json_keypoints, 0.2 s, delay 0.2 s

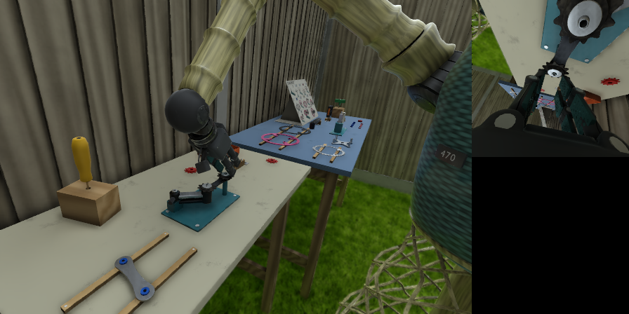R 616 -193 101, -36 -58 -73, 85 -52 -1, 28. Camera 609 415 369, -2 -93 -38, -100 0 6
{"arm": {"points": [658.5, -123.4, 188.1, 594.8, -180.7, 100.7, 636.3, -205.9, 100.4]}}

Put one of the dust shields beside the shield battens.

{"arm": {"points": [658.1, -123.3, 189.3, 597.0, -182.2, 101.8, 633.3, -204.2, 101.6]}}
